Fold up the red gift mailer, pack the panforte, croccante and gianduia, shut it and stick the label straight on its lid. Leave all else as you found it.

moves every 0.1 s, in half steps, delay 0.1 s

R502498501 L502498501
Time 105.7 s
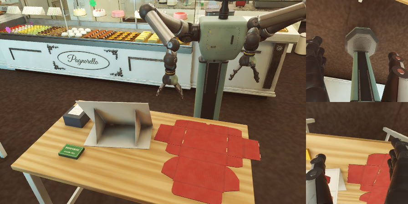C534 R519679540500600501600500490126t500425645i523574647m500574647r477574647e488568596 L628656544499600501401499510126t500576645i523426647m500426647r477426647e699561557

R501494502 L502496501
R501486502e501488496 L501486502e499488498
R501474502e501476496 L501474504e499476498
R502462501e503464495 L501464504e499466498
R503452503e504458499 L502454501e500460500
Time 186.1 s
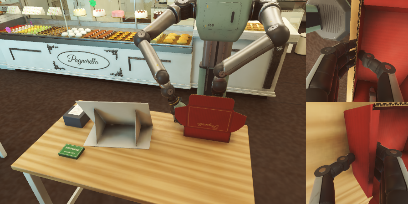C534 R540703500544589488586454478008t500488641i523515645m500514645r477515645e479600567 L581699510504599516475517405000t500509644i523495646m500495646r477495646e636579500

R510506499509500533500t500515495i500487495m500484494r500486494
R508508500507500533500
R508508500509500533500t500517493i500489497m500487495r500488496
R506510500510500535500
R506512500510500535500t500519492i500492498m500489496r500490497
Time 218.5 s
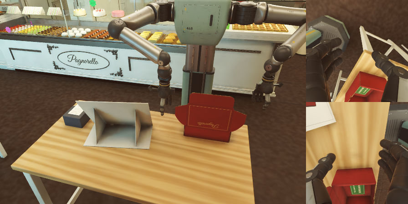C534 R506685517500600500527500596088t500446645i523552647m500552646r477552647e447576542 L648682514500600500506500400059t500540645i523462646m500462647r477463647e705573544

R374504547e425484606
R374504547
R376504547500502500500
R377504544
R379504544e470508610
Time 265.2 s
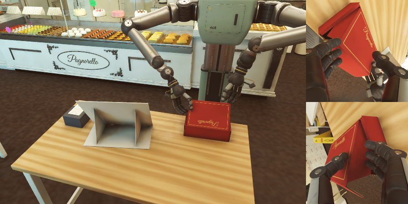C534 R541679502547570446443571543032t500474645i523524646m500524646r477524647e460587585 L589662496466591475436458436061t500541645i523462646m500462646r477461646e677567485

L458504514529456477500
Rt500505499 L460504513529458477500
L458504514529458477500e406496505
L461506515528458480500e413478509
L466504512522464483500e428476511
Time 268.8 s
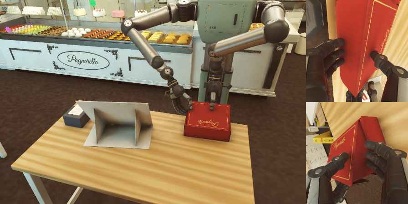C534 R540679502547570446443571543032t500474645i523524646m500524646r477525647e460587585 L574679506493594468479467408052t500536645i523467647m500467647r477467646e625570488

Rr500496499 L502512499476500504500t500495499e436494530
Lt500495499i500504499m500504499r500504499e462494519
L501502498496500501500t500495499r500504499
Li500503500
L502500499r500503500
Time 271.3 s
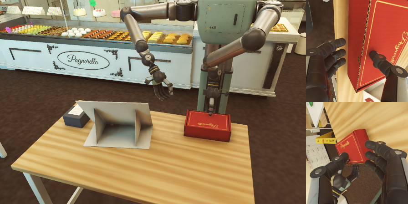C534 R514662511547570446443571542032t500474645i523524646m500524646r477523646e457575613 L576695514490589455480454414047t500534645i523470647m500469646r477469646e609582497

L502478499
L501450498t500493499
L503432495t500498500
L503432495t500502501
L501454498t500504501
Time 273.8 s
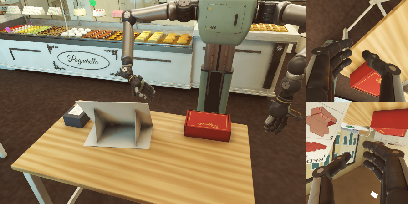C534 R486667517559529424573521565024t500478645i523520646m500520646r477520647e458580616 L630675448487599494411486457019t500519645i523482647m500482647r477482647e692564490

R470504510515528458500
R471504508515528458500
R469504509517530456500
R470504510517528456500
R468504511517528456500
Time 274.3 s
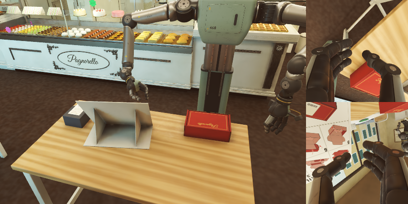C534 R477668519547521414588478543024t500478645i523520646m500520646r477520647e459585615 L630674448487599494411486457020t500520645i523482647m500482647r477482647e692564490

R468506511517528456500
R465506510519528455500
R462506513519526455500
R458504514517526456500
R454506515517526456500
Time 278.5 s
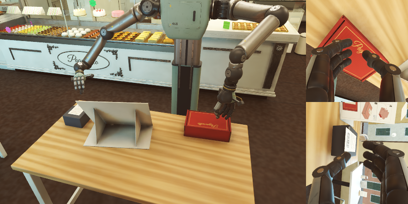C534 R375678560525526407507403475024t500478645i523520646m500520646r477520647e415609641 L581675477487599494412486455020t500520645i523482647m500482647r477482647e642564521

hold
hold
hold
hold
hold
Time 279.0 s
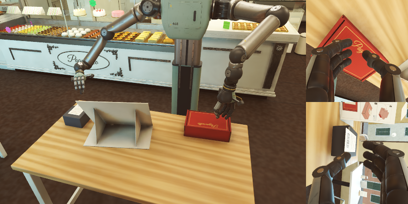C534 R375678561525526407507403475024t500478645i523520646m500520646r477520647e415610641 L580674478487599494412486455020t500520645i523482647m500482647r477482647e641564521

R511526480
R518558460500502500500
R522564452
R517548456500504500500
R514528461
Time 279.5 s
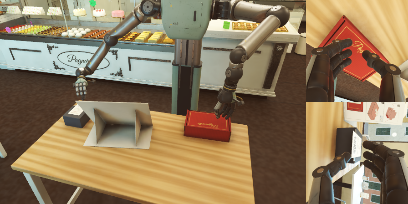C534 R378687553524526407506403475024t500478645i523520646m500520646r477520647e422621634 L580674478487599494412486455020t500520645i523482647m500482647r477482647e641564521

R513512463
R509502464e509508471
R509500464
R506498478
R503498495
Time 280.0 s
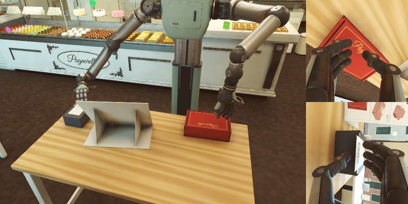C534 R381692542523526406506403475024t500478645i523520646m500520646r477520647e425625626 L580674478487599494412486455020t500520645i523482647m500482647r477482647e641564521

R502498501
hold
hold
hold
R503498503
hold
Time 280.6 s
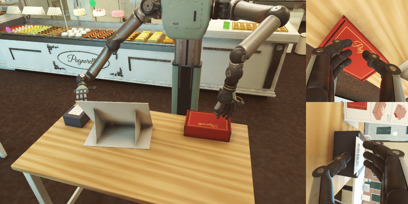C534 R381692542523526406506403475024t500478645i523520646m500520646r477520647e425625626 L580674478487599494412486455020t500520645i523482647m500482647r477482647e642564521

hold
hold
Rt500503500i500498501m500498501r500496500
Rt500505500i500496501m500496501r500494500
Rm500496500
Rt500505500i500494500m500494500r500494500
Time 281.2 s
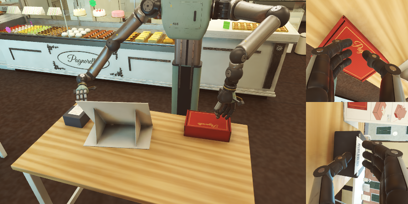C534 R381692542523526406506403475019t500481645i523518647m500518647r477516647e425625626 L580674478487599494412486455020t500520645i523482647m500482647r477482647e642564521

Rt500505500i500494500m500494500r500494500
Rt500505500i500494500m500495500r500494500
Rt500505500i500494500m500494500r500494500
Rt500505500i500494499m500494499r500494499
Rt500505500i500494499m500494499
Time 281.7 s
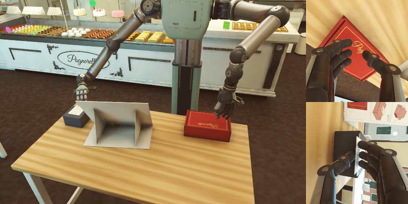C534 R381692542523526406506403475004t500488645i523510647m500510647r477508647e425625626 L580674478487599494412486455020t500520645i523482647m500482647r477482647e642564521

Rt500505500i500495500m500495500r500499500
Rt500501500i500499500m500500499r500499500
Rt500505498i500498499m500498499r500496499
Rt500509495i500496498m500496498r500493497
Rt500512494i500494497m500494498r500492497
Rr500493496
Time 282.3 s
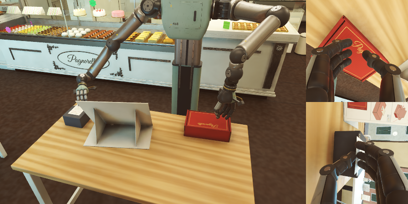C534 R381692542523526406506403475000t500491645i523506646m500507646r477506647e425625626 L580674478487599494412486455020t500520645i523482647m500482647r477482647e641564521

R502488501t500512494i500494497m500493497r500492496 L496498501
R503472503r500492497 L489498499500502500500
R504454505r500494498 L489500499
R505442511i500498500r500496499e438406532 L496500499
R507432517i500501501m500492497e440394537
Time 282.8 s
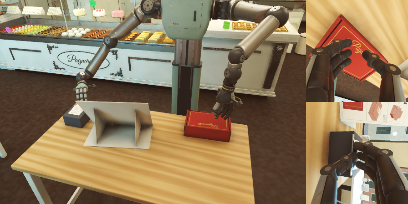C534 R381687542523526406506403475000t500493644i523501644m500506646r477501645e419618628 L578675477487599494411486456020t500520645i523482647m500482647r477482647e640564520

R514428515
R535440507t500509496m500490496r500500501
R567458494i500498499
R593476485
R604490480m500488495r500499499
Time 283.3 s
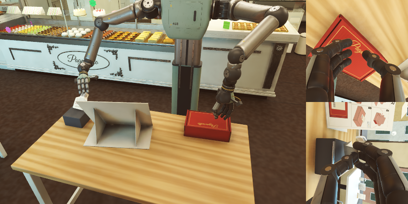C534 R388672543522526406506403475000t500494643i523501645m500507647r477501646e408591639 L578675477487599494411486456020t500520645i523482647m500482647r477482647e640564520

R606496477499500498500
R606496477
R608496478
R606496479
R606498477499500498500
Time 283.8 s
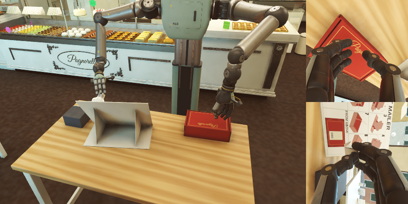C534 R420670537522525406505403475000t500494644i523500644m500507647r477501645e407586642 L578675477487599494411486456020t500520645i523482647m500482647r477482647e639564520

R606498477e501518473
R604496478
R606496477
R606498479499500498500
R604498480
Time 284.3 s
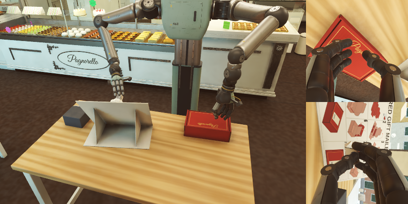C534 R446670530522525406504403475000t500494644i523500644m500507647r477501645e407591637 L578675477487599494411486456020t500520645i523482647m500482647r477482647e640564520

R606496477i500499500m500487494r500500501
R606498477499500498500e517544448
R604498478e522548444
R604496478e529552446
R604498480e535556447
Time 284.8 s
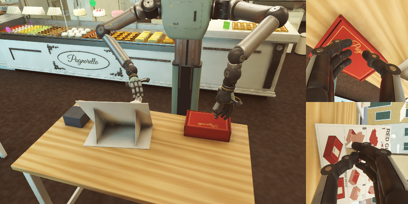C534 R474669524523524406503403476000t500494644i523499644m500507647r477501646e412603624 L578675477487599494411486456020t500520645i523482647m500482647r477482647e640564520

R606498479499500498500e542558443
R604498480e549560445
R604496478e555560445
R604496480e562560448
R604496480e569556448
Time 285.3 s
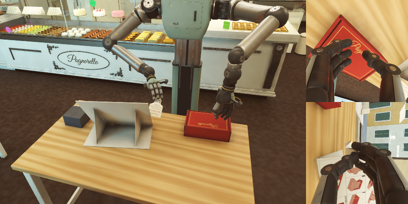C534 R502669517523524406502403476000t500494644i523499644m500507647r477501646e424619610 L578675477487599494411486456020t500520645i523482647m500482647r477482647e640564520

R604498480499500498500m500486494e575554450
R604498480e581552455
R604496480e586546458
R602496478500502500500e588540459
R604498480499502498500e593536462
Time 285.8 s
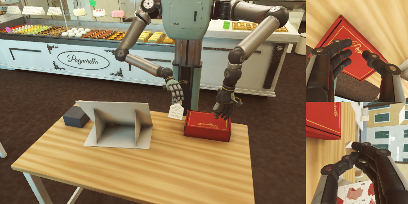C534 R531669511523523405501403476000t500494644i523499644m500507647r477501646e445634597 L579675477487599494411486456020t500520645i523482647m500482647r477482647e640564520

R600498481e593530468
R602496480e596524471
R600496481e594518474
R579496486499500498500e576510481
R536498494t500508497m500485493
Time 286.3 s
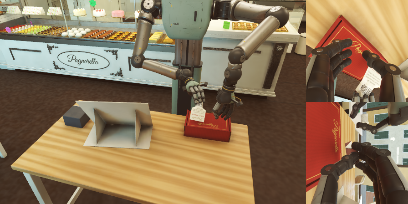C534 R560669504522523405500403477000t500494644i523499644m500507647r477501646e472642588 L579675477487599494411486456020t500520645i523482647m500482647r477482647e640564520

hold
hold
hold
hold
hold
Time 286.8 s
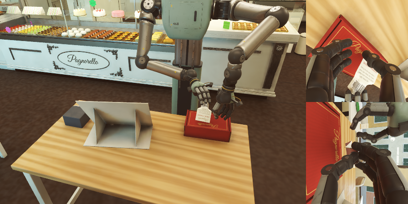C534 R564669503522523405499403477000t500494644i523499644m500507647r477501646e476642588 L578675477487599494411486456020t500520645i523482647m500482647r477482647e639564520

R499498502 L499498504
hold
L497496503
hold
hold
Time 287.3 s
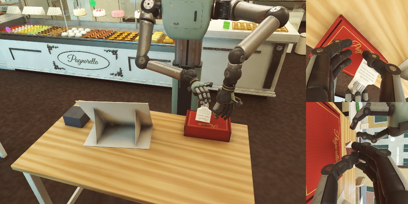C534 R564669503522523405499403477000t500494644i523499644m500507647r477501646e476642588 L578675477487599494411486456020t500520645i523482647m500482647r477482647e640564520

R502516501497500490500
R504534501495500481500
R503536503498502484500i500499500m500484492
R499532504504500493500
R499526504513500496500
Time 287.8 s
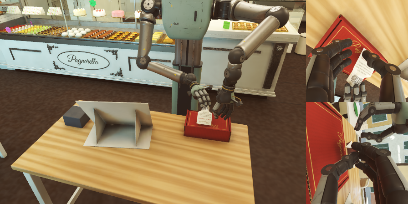C534 R565674503523519405490403478000t500494644i523499644m500507647r477501646e478644591 L578675477487599494411486456020t500520645i523482647m500482647r477482647e640564520

R498522507524500496500
R500522508529500492500e482494495
R500520508527500493500 L493500504
R499510504517500495500 L462512513501506498500
L429526522501512496500
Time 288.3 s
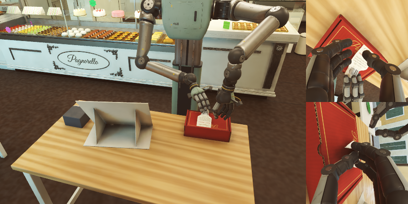C534 R566682504525536410485410460000t500494644i523498644m500507647r477501646e475644591 L578675477487599494411486456020t500520645i523482647m500482647r477482647e639564520

R497498503 L416532527501514496500
L422532526501512496500
L443532518501510498500
L468534511
L487534506498502501500
